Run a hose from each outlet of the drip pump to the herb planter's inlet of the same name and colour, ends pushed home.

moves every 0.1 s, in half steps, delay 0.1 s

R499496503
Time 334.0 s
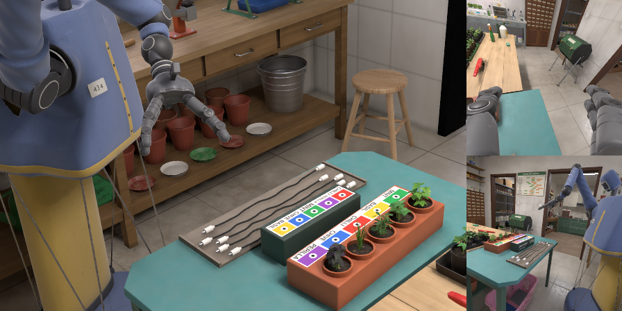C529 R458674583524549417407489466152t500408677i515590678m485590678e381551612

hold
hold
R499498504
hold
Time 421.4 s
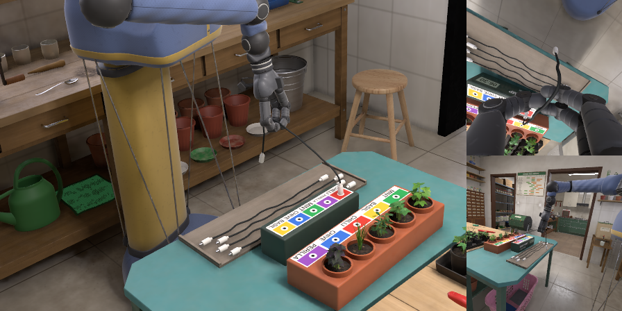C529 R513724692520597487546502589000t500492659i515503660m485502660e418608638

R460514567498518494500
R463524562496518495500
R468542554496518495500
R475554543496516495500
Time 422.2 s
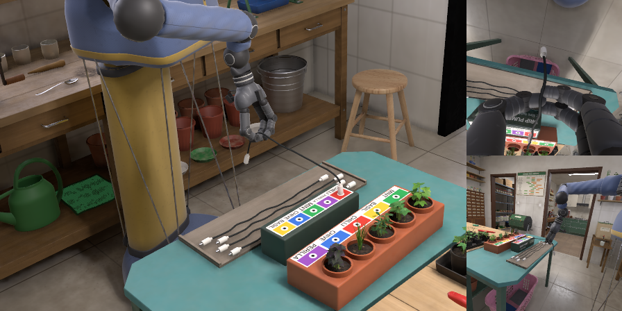C529 R504746707523595478565502576000t500492659i515503660m485502660e435621640

R501574502497508497500
R499578503497508497500
R501576502497510497500
R498576501497510497500e503558503
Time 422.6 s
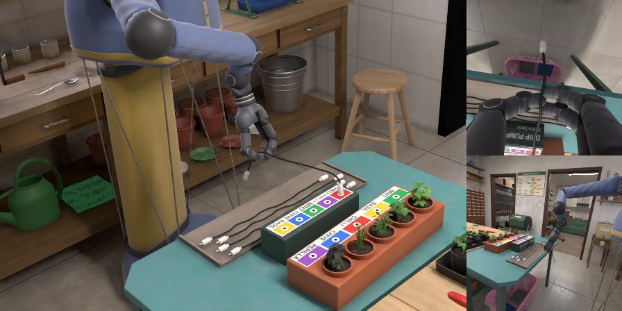C529 R504762707523594475570501571000t500492659i515503660m485502660e440634641

R499576503499508496500e498554507
R501576502499508496500e495554504
R500576500497508497500e496560506
R498570501497508497500e496554506
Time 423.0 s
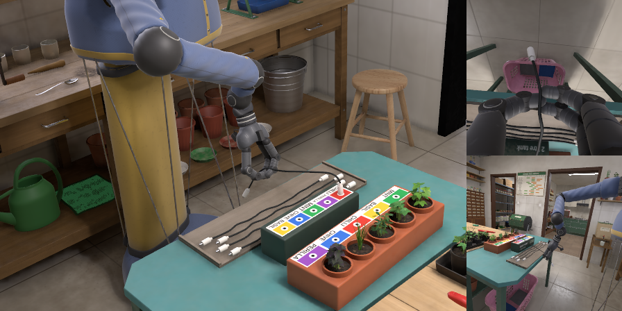C529 R504779707524593472575501566000t500492659i515503660m485502660e443645643

R498544501e491532503
Re487512498
R500500500499500498500
hold
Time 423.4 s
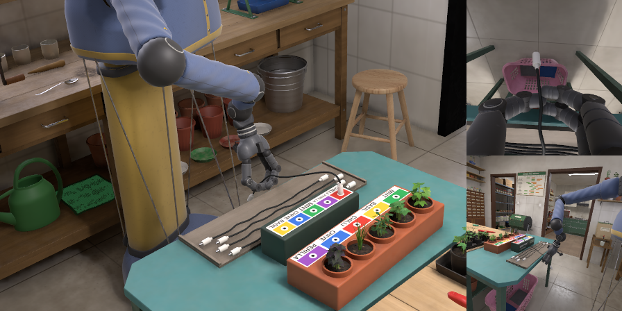C529 R504785707524593471576500565000t500492659i515502660m485503660e443650644

hold
hold
hold
Rt500500498i500501499m500501499
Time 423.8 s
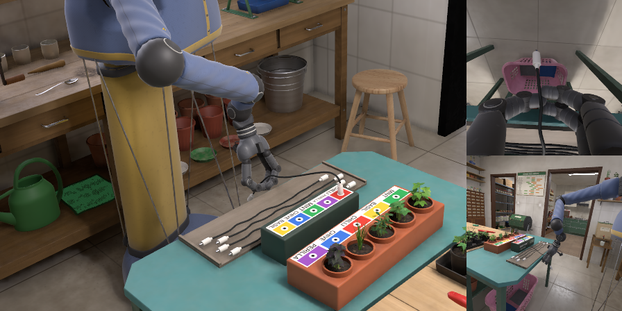C529 R504785707524593471576500565000t500492659i515502660m485503660e442650644

Rt500491500i500511501m500511500
Rt500483500i500520500m500520500
Rt500482501i500520500m500520500
Rt500485500i500515500m500515500
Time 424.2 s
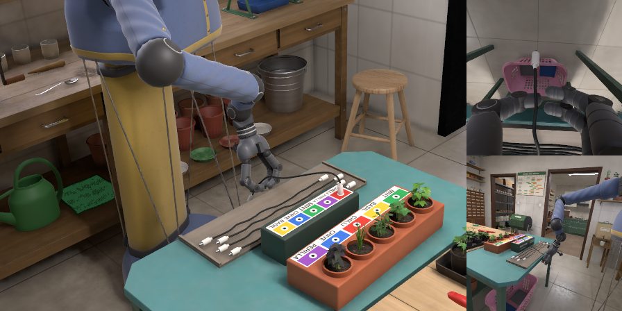C529 R504785707524593471576500565022t500476659i515520660m485521660e442650644

Rt500490500
Rt500493499
hold
Rt500499500
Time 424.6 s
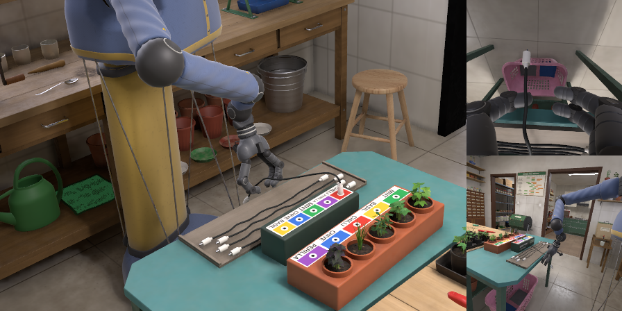C529 R504785707524593471576500565035t500468658i515525660m485526660e442650644

Rt500501500
Rt500503501
R499496504t500503500
R504496511t500503500
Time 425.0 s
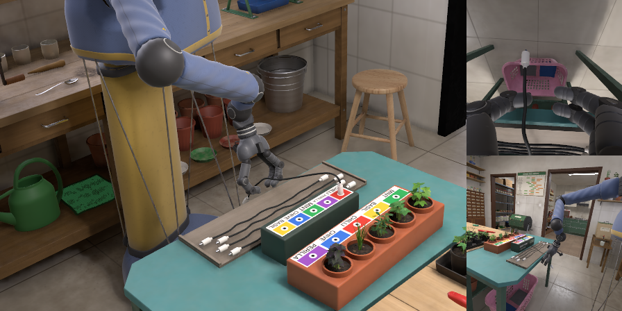C529 R504785707524593471576500565033t500470658i515525660m485526660e442650644

R510496522t500503500
R506504530
R497512533t500502500
R486524533t500502500e517524511
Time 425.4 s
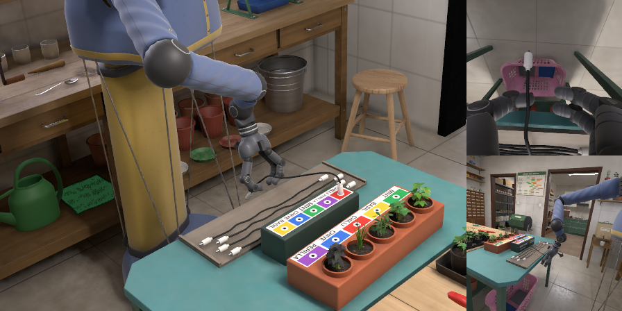C529 R505786712524593471576500565030t500473658i515525660m485526660e448653646

R481538530e508532510
R484554521e494540508
R490562508t500499500e482540504
R496544501t500499500
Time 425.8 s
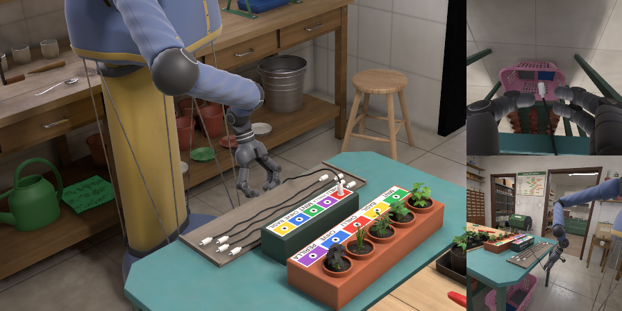C529 R502797716524593471576500565029t500474658i515525660m485526660e450661649

R498516501
hold
hold
hold
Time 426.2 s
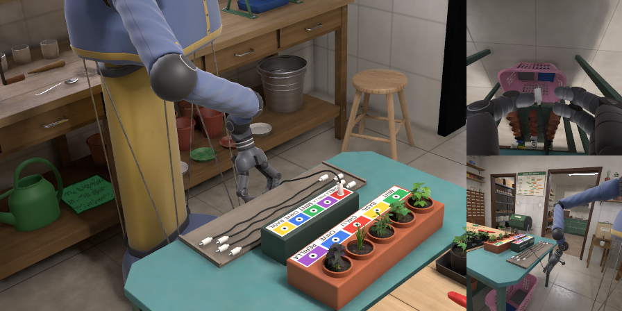C529 R502800715524593471576500565030t500473659i515525660m485526660e449662649

hold
R499498503
hold
hold
